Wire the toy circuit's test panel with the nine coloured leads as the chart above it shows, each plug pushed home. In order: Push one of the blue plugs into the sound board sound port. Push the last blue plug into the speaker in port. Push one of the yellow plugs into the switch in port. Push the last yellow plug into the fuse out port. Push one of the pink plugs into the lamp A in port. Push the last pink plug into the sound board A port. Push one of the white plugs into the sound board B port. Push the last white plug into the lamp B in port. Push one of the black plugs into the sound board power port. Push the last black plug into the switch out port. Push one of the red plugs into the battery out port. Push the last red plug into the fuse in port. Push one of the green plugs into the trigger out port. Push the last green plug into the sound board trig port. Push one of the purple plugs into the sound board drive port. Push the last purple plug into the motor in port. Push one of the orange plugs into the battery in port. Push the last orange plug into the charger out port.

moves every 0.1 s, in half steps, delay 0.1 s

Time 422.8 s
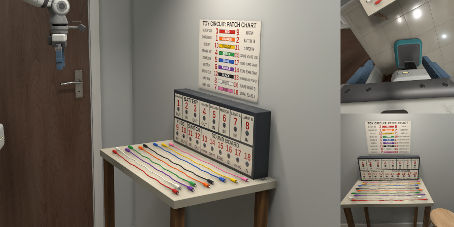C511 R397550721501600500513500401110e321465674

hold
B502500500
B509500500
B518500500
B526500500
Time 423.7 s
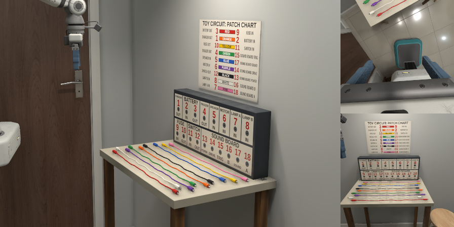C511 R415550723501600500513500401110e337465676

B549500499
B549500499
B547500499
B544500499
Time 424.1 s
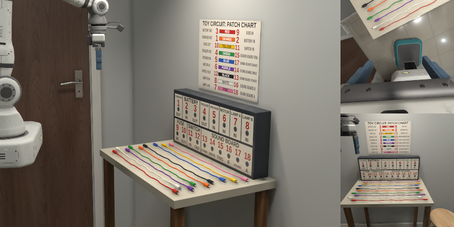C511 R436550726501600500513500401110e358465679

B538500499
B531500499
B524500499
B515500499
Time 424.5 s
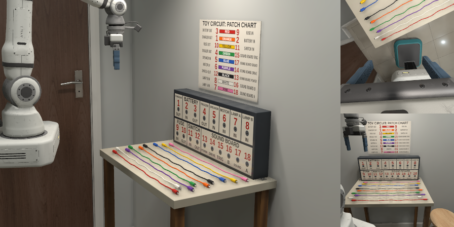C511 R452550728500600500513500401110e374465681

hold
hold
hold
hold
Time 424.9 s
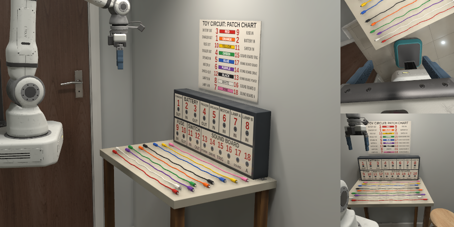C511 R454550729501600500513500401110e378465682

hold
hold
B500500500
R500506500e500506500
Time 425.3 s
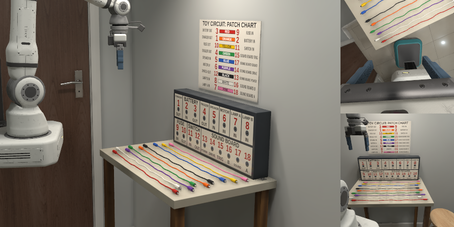C511 R454550729501600500513500401110e378465682

R500518500e500518500
R500528500e500530500
R500538500e500538500
R500548500e502542500
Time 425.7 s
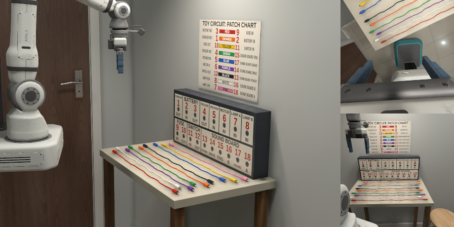C511 R454555729501600500513500401110e378469682

R500552500e502542502
R500546500e502542500
R500540500e500542500
R500540500e500542500
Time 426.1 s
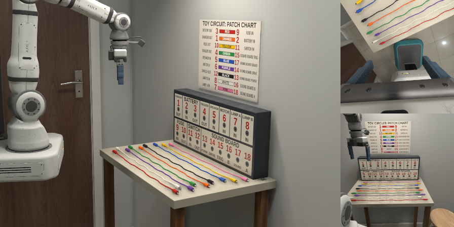C511 R454566729500600500513500401110e378478682

R500540500e500542500
R500542500e500542500
R500542500e500542500
R500542500e500542500
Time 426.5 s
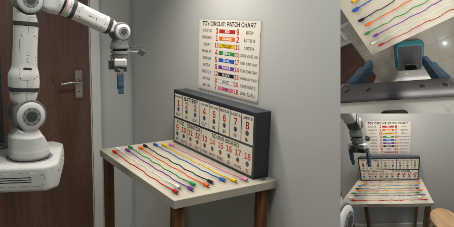C511 R454575729501600500513500401110e378487682

R500542500e500542500
R500540500e500542500
R500538500e500542500
R500540500e500542500
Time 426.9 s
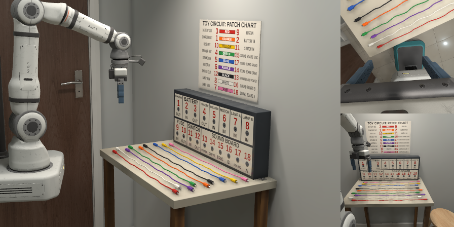C511 R454584729500600500513500401110e379496682

R500542500e500542500
R500542500e500542500
R500540500e500542500
R500534500e498542498
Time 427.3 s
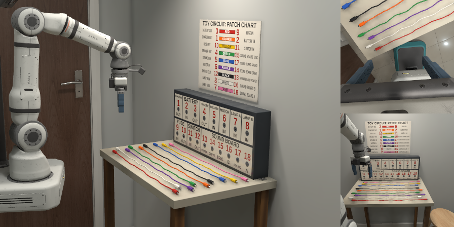C511 R454593729501600500513500401110e378505682

R500524500e496538498
R500512500e498522498
hold
hold
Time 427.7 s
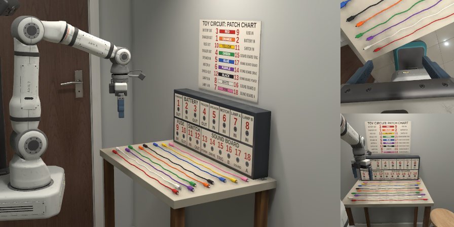C511 R454597729501600500513500401110e378513682

hold
hold
hold
R515506489500506498460
R535510476500512494460
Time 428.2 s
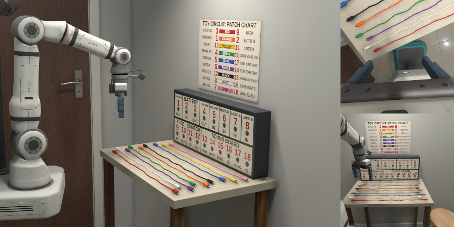C511 R454597728501600500513500401110e378513682

R558514463500520492460
R572516451501526488460
R583520444499528486460
R585520442499530486460
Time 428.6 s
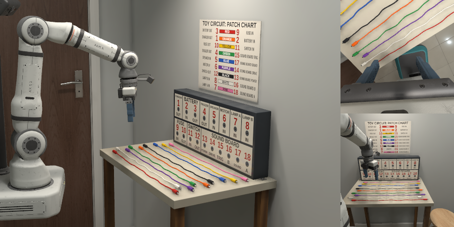C511 R468601719508600500496500400078e382513683

R589520442499530486460
R589518442497530486460
R589518442495532486466
R589520442495532486500
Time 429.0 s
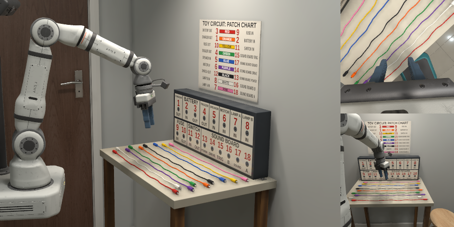C511 R487605707516599496474500403042e392514685

R589522442495530486500
R589522442493528486500
R587522444493528488500
R587522444493528488500
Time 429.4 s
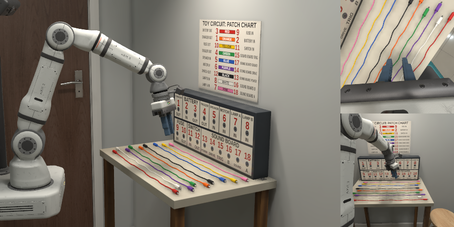C511 R506610694524596487453500412021e406518686

R589524442493528488500
R587526442492526490500
R587528442490526490500
R587528444490526490500
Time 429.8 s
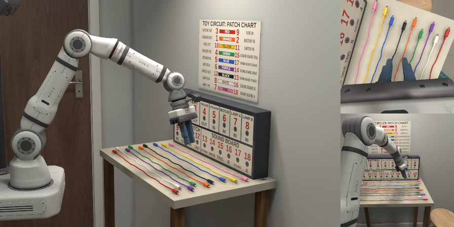C511 R525615681527594477436500423021e421525685

R587532446490528490500
R583536446490528490500
R576542450488528489500
R564544457488526491500
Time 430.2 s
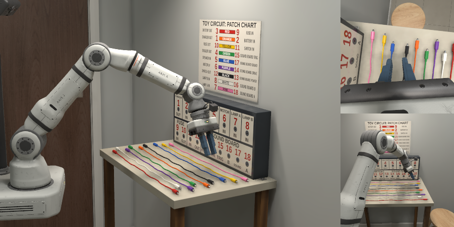C511 R543623669527590465421500438021e438536684

R543542474490520494500
R523534487494514496500
R508516496
R502504500498502498500
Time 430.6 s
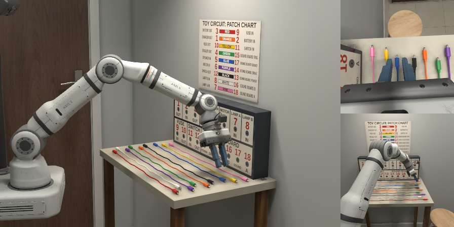C511 R551631664524587457413499450021e449547684

hold
hold
R500518500500502500500
R500534498500506500500
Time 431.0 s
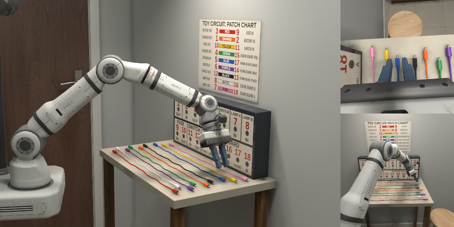C511 R551631664525586456413500450021e450547684

R502548498500506500500
R502550498502504500500
R500542500
R500530500
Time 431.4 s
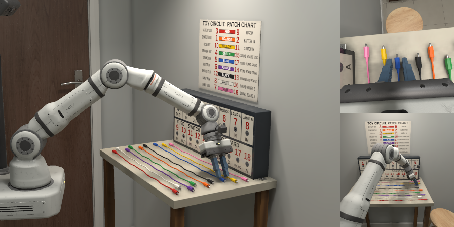C511 R551641664523587456411500454021e453551684

R500514500
hold
hold
R500510500500500502479
hold
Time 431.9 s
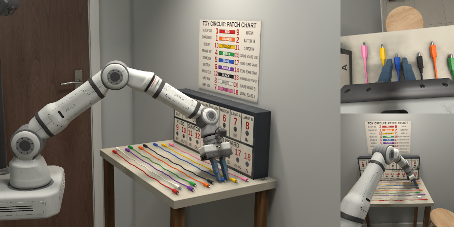C511 R551643664524587456411501454021e454552685

hold
hold
hold
hold
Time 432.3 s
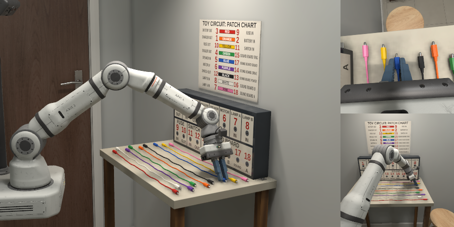C511 R552643664524587456411501454012e454553685

hold
hold
R496492498500494502500
R496472500500488502500
R498440504500478500500
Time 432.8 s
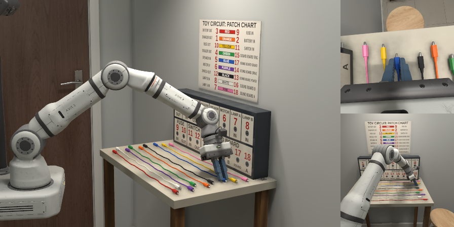C511 R552643664524587456412500452012e454552685

R498422508500472500500
R497416512500468500500
R499420516500466500500
R499434516500466500500
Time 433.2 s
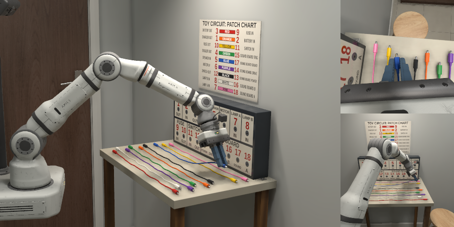C511 R551628666532587462423500436012e446543684

R499448514500466500500
R501460512502464500500
R499468512502462500500
R499476512500462500500
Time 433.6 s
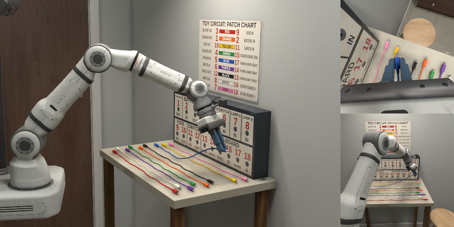C511 R551616669541587472443500418012e439536682

R501480512500464500500
R502488510500464500500
R500492508500464500500
R500496510500462500500
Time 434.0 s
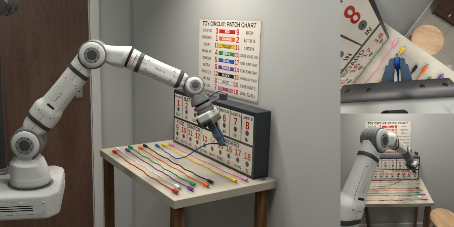C511 R551612671547587484468500405012e435533680

R501502512502462500500
R501514514502464500500
R501524516500464500500
R501538518500462500500
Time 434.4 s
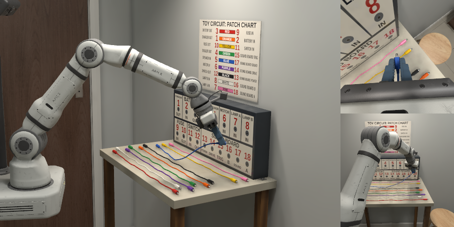C511 R551612674550587498495501400012e434532678

R503552520500462500500
R507560522500462500500
R515560527500464500500
R527552529500466500500
